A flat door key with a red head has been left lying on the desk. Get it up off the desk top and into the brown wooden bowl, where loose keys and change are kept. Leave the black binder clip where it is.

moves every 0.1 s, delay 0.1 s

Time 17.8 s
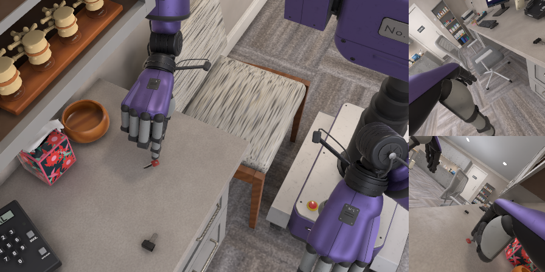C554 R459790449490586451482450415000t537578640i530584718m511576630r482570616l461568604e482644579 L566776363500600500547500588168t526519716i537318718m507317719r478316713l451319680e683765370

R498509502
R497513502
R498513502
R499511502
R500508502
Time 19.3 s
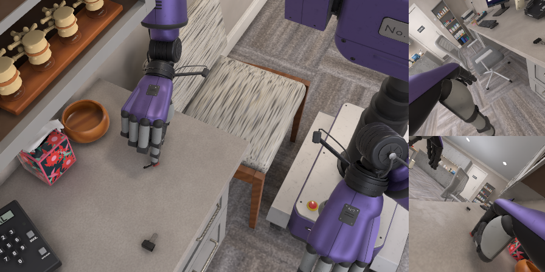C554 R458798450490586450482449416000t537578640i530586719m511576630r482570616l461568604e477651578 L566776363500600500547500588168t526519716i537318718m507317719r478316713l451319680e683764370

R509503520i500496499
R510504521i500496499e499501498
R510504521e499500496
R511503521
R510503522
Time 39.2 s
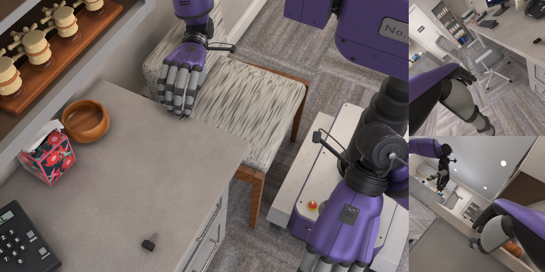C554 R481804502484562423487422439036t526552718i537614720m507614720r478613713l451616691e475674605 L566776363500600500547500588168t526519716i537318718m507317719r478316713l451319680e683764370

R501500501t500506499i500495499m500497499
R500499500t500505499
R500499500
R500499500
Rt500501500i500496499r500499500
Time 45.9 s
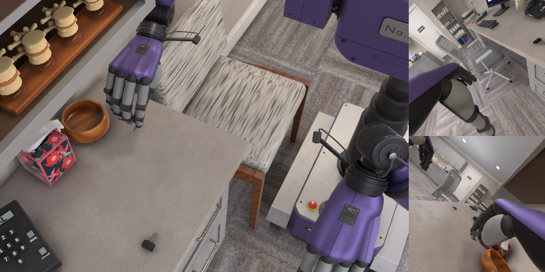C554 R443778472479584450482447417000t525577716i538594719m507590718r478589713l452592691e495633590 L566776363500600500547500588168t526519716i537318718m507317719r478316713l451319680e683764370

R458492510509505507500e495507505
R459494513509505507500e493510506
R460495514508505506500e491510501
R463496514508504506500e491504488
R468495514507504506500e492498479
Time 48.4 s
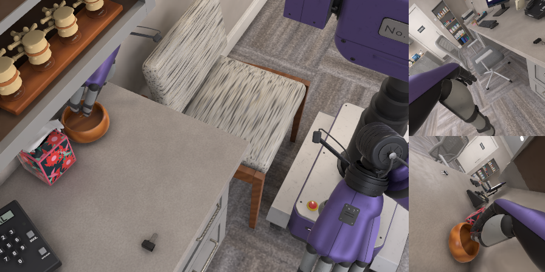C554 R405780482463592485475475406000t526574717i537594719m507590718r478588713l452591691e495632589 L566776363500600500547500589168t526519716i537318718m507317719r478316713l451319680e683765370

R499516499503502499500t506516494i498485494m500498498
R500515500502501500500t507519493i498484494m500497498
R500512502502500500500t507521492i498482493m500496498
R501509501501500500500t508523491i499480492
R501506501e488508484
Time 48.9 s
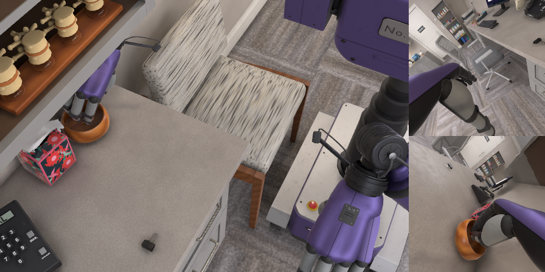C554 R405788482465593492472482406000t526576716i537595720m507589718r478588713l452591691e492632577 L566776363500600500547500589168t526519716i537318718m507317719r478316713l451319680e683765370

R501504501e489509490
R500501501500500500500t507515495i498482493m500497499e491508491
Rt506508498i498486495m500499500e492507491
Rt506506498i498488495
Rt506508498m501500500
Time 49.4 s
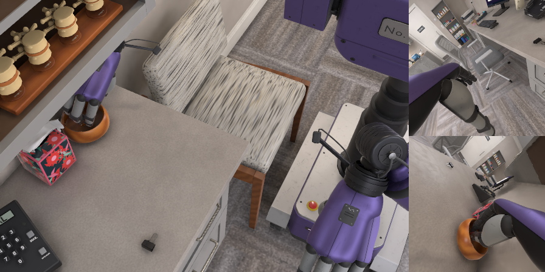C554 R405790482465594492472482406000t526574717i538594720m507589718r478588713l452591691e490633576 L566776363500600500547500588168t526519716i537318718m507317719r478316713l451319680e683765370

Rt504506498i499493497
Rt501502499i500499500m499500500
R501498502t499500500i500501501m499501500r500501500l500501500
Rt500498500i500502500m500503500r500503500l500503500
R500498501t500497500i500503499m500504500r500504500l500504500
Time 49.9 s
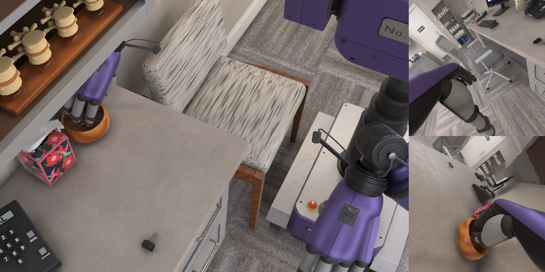C554 R405790482465593492472482406000t525573717i537596720m507590718r478588713l452592691e491633577 L566776363500600500547500588168t526519716i537318718m507317719r478316713l451319680e683765370

Rt501495500i500506500m500507500r500507500l500507500
Rt501491500i500507500m500509501r500512500l500509500
Ri500504500m500508501l500510500
Rt500495501i499501500
Rr500502500
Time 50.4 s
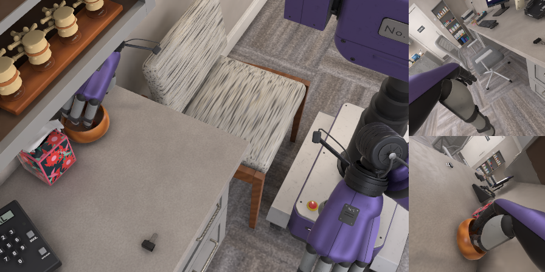C554 R405790482465593492472482406013t526563717i537603719m507601719r478602713l452605691e490633577 L566776363500600500547500588168t526519716i537318718m507317719r478316713l451319680e683765370

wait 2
R501498501
hold
R501497501
R501493502499500501500
R501487502498499501500
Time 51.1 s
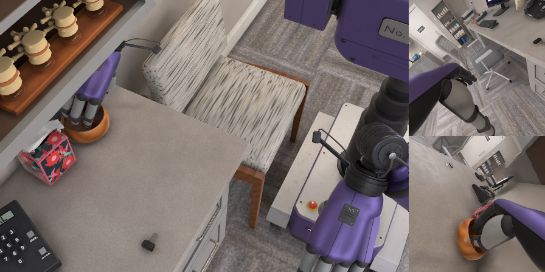C554 R405789482465593492472482406014t526562718i536602720m507602719r478603713l452606691e491633577 L566776363500600500547500588168t526519716i537318718m507317719r478316713l451319680e683765370

R502480502498499501500
R503474502497499501500t500495500i500505500m500505501r500505500l500505500
R507469500495498501500t500487500i500513500m500514501r500513500l500513500
R512468499494497501500t500486500i500513500m500514500r500514500l500513500
R520473497493496501500l500509500
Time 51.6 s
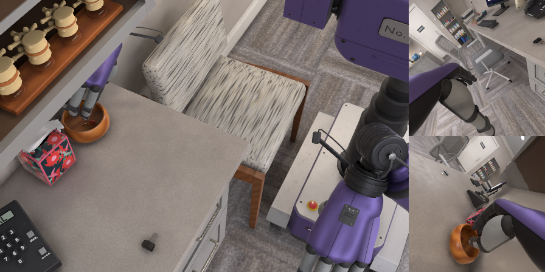C554 R407777481463591484475474407033t526553718i536612720m507612720r478613713l452616691e496631589 L566776363500600500547499588168t526519716i537318718m507317719r478316713l451319680e683765370

R527480496493496499500i500503500
R533488500494496497500
R535494506494496497500
R537497511495496497500
R537498513496496496500
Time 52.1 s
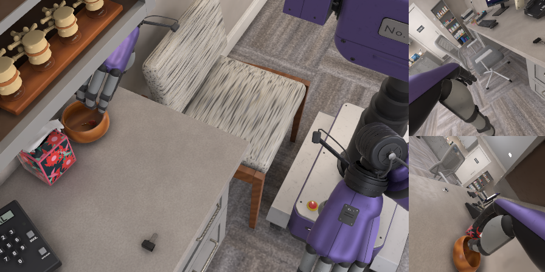C554 R421768481464589471481463409044t526547718i537617720m507617719r478618713l452621691e504632606 L566776363500600500547499588168t526519716i537318718m507317719r478316713l451319680e683765370

R534499513497497496500
R530500512498497496500
R523501509499497496500
R514501506
R507501503501499497500
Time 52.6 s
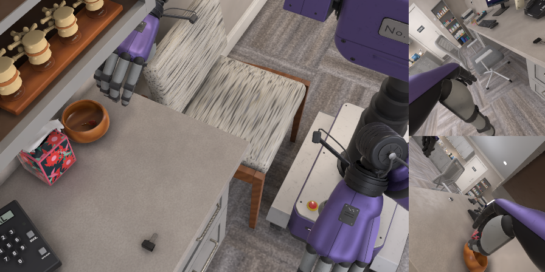C554 R438767487469587462484456412044t526547718i537617720m507617719r478618713l452621691e512633617 L566776363500600500547500588168t526519716i537318718m507317719r478316713l451319680e683764370

hold
hold
hold
hold
hold
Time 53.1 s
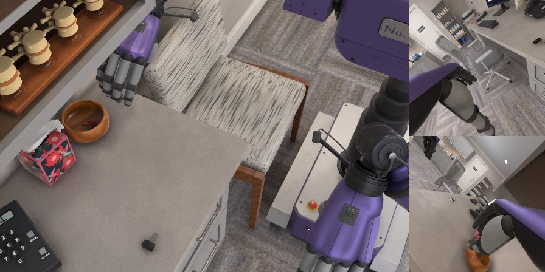C554 R439768487471588463484457411044t526547718i537617720m507617719r478618713l452621691e512632617 L566776363500600500547500588168t526519716i537318718m507317719r478316713l451319680e683765370

hold
hold
hold
hold
hold
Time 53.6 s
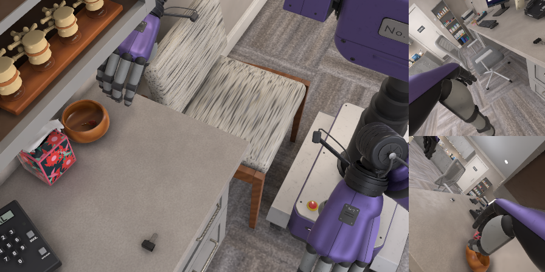C554 R439768487471588463484457411044t526547718i537617720m507617719r478618713l452621691e512632617 L566776363500600500547500588168t526519716i537318718m507317719r478316713l451319680e683765370

hold
hold
hold
hold
hold
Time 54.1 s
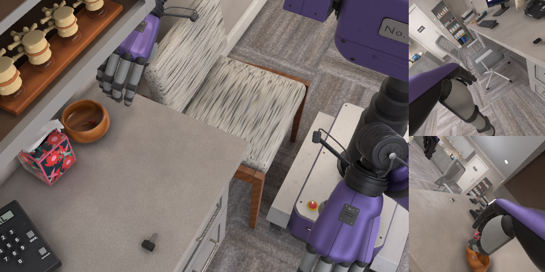C554 R439768487471588463484457411044t526547718i537617720m507617719r478618713l452621691e512632617 L566776363500600500547500588168t526519716i537318718m507317719r478316713l451319680e683765370

done
